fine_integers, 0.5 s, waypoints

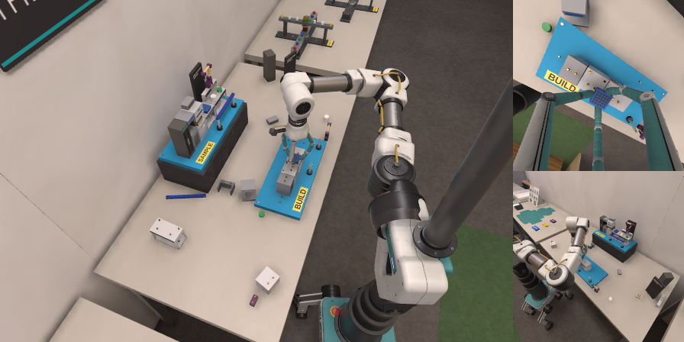R 295 -444 130, -2 -4 -100, -27 -96 5, 29, tips 0 -17 198, 21 11 199, -21 11 199. Base. Camera 359 336 1084, 6 -60 -80, -100 -6 -3
29529,-44361,13028,30680,-4153,-207,2918,0,-1651,19775,2054,1053,19912,-2063,1097,19918,0,0,0

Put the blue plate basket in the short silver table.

28453,-48971,11771,30457,-4974,-129,1433,0,-1141,19574,-133,519,19214,146,450,19218,-9,-11,-2
